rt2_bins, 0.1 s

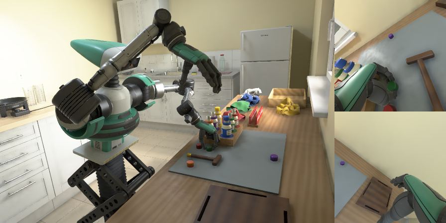R 534 -141 380, -1 0 -100, 100 0 -1, 96, tips 15 -12 123, 21 106 124, 4 106 125, -13 107 122, -28 104 102. L 445 189 27, 1 0 -100, -94 -35 0, 23, tips 15 -28 124, 24 -66 126, 6 -66 125, -10 -40 63, -21 -39 57. Base. Camera 789 -793 509, -48 84 -27, 88 47 -8

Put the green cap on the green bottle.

0 128 128 128 128 128 128 0 128 128 128 128 128 128 128 128 128 128 128 128 128 128 128 128 128 135 128 128 128 232 128 128 128 128 128 128 128 128 128 128 128 127 128 128 128 128 128 128
